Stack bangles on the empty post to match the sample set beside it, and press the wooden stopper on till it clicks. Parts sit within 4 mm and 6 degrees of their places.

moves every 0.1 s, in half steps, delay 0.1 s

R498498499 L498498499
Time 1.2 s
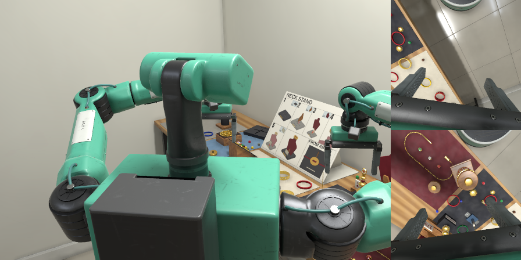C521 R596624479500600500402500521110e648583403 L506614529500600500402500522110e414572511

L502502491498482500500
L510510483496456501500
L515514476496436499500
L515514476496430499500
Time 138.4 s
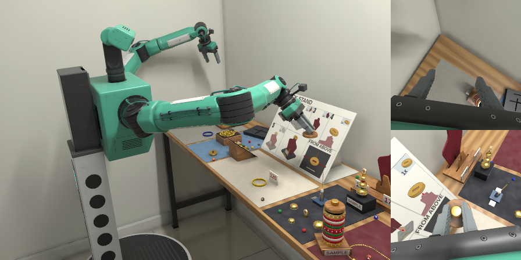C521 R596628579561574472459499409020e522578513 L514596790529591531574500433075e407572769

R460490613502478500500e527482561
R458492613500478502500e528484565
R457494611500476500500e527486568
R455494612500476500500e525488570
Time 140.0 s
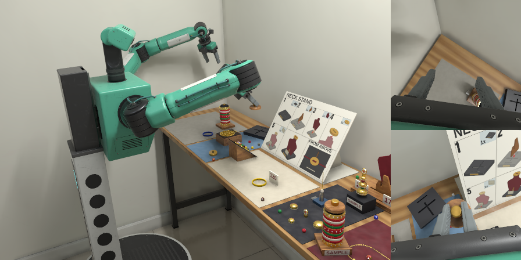C521 R556628673565574516524500403020e532570576 L514596790529591531574500433075e407572769

R441506595500480500500e487510583
R463504558502488500500e492510551
R486500520502494500500
hold
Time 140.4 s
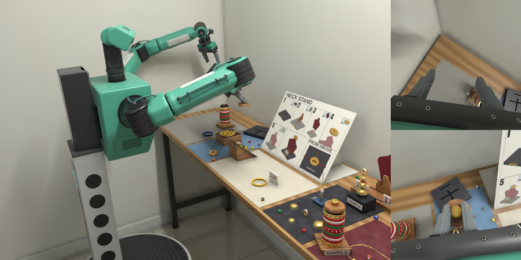C521 R546629689563574523535499406020e530571587 L513596790529591531574500433075e407572769

hold
hold
hold
R499498496
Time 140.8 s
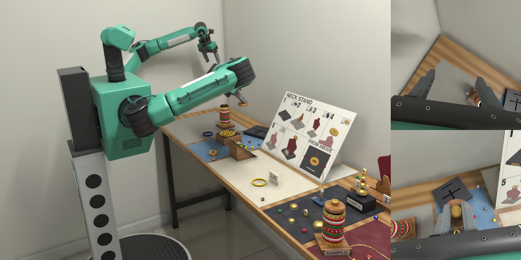C521 R546629689563574524536500407020e531571586 L514596790529591531574500433075e407572769

R501498494
hold
hold
hold
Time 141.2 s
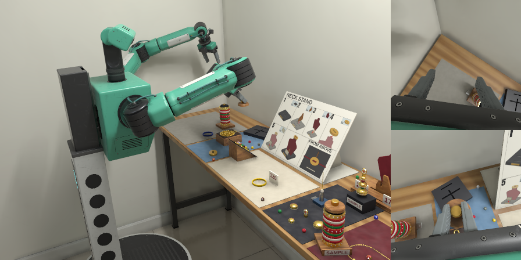C521 R547629688563574523536500407020e531571586 L513596790529591531574500433075e407572769

hold
R473502540500492500500
R447506579500484500500
R430510601500480500500e473512591
R430510601500480500500
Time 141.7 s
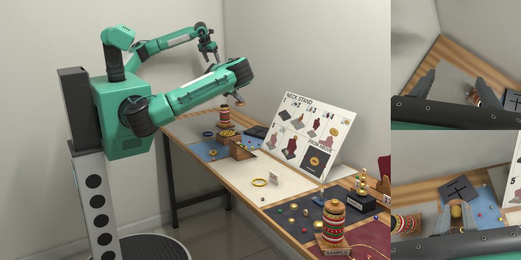C521 R540630699561575528542499409020e527572598 L514596790529591531574500433075e407572769

R429510598502480500500
R428510594502482500500
R430510591502482500500
R431512589502484500500
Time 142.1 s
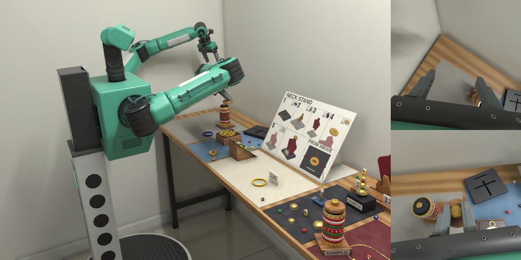C521 R525633720557575535554499416020e520576615 L514596790529591531574500433075e407572769

R444510573502486500500e460516563
R459508551500490500500
R479502526
hold
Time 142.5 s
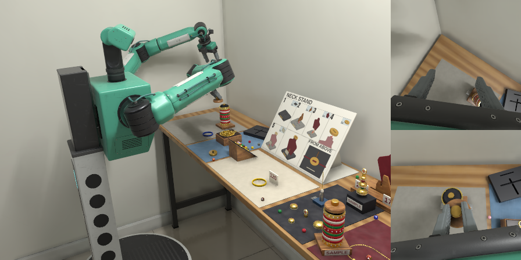C521 R515636735553575540561499421020e513578625 L513596790529591531574500433075e407572769

R499498496
hold
hold
hold
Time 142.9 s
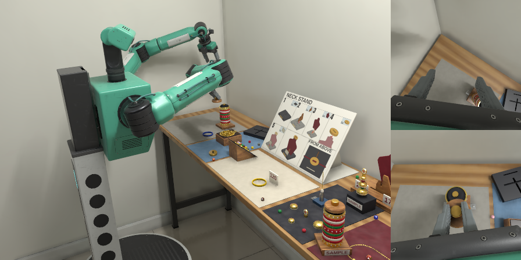C521 R515636735553575540561499421020e513578625 L514596790529591531574500433075e407572769

R515498511502500500500
R533500525
R545506534
R545510532
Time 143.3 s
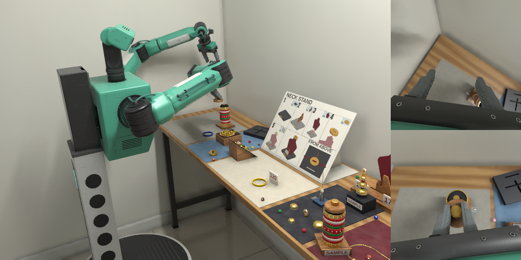C521 R519636739553575540561500421020e512581627 L513596790529591531574500433075e407572769

R530518522
R514520509502498500500
R504516501
R501512498
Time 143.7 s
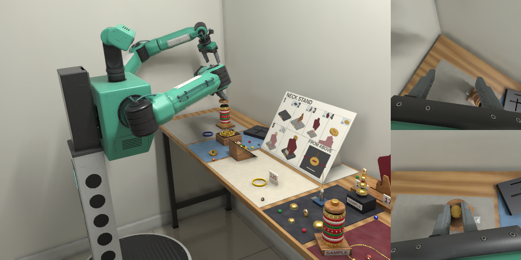C521 R525640743553574541561500421020e511585629 L513596790529591531574500433075e407572769

R499508496
R497506497
R498506499
R500508498
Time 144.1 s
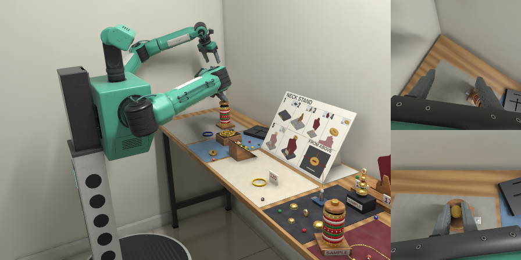C521 R525643743553574541562500421020e511586630 L513596790529591531574500433075e407572769

R499508496
R497512497
R498510499
R498512499
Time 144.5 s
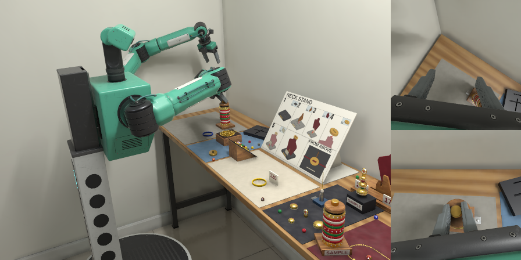C521 R525644743553574541561500421020e511587630 L513596790529591531574500433075e407572769

R498516499
R498516499499500502500
R498520499
R498522499
